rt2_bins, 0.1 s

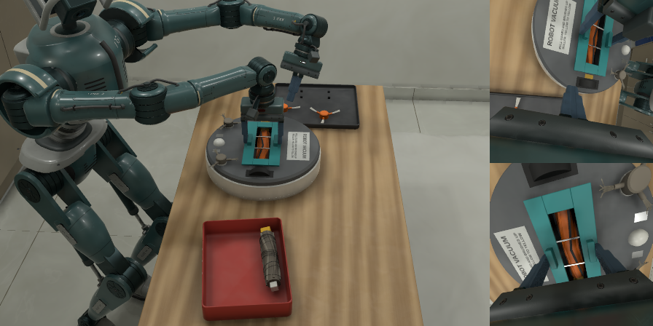R 521 114 90, 1 0 -100, -94 -34 -1, 83. L 538 278 133, -13 -46 -88, -92 -26 28, 0. Base. Camera 1050 -1088 1036, -35 71 -62, 91 42 -3

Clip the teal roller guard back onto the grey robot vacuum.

0 128 128 127 128 128 128 86 128 128 128 128 128 128 255 128 128 128
